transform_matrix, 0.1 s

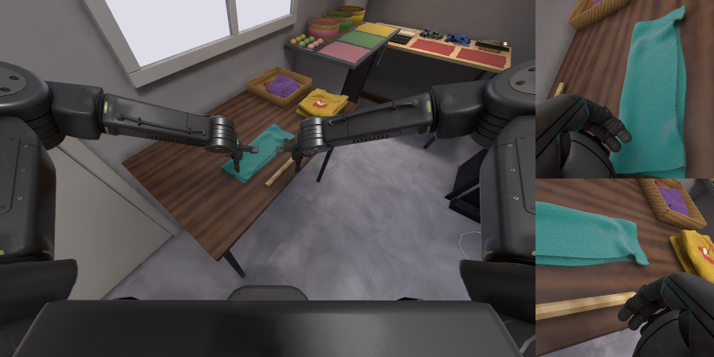R 521 -94 882, -10 0 -99, 99 0 -10, 48, tips 13 8 104, 18 69 105, 3 70 105, -11 70 102, -23 71 91. L 522 99 882, -10 0 -99, -99 -1 10, 48, tips 13 -9 104, 18 -70 105, 3 -69 105, -11 -70 102, -23 -72 91. Base. Head 0 54. Camera 127 0 1339, 59 0 -81, 0 -100 0
right matrix: -0.002 0.995 -0.103 0.521 1.000 0.002 -0.001 -0.094 -0.001 -0.103 -0.995 0.882; gripper: 0.048; thumb: 0.013 0.008 0.104; index: 0.018 0.069 0.105; middle: 0.003 0.070 0.105; ring: -0.011 0.070 0.102; little: -0.023 0.071 0.091
left matrix: 0.011 -0.995 -0.103 0.522 -1.000 -0.011 0.004 0.099 -0.006 0.103 -0.995 0.882; gripper: 0.048; thumb: 0.013 -0.009 0.104; index: 0.018 -0.070 0.105; middle: 0.003 -0.069 0.105; ring: -0.011 -0.070 0.102; little: -0.023 -0.072 0.091
base: 0.000 0.000 0.000
head: 0.002 0.941

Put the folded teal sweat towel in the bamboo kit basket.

right matrix: 0.024 0.995 -0.095 0.522 1.000 -0.022 0.019 -0.084 0.017 -0.096 -0.995 0.882; thumb: 0.012 0.008 0.104; middle: 0.004 0.069 0.105; little: -0.023 0.072 0.092
left matrix: -0.020 -0.995 -0.096 0.528 -1.000 0.021 -0.010 0.104 0.012 0.095 -0.995 0.882; middle: 0.003 -0.070 0.105; ring: -0.011 -0.069 0.103; little: -0.024 -0.071 0.092
head: 0.004 0.940
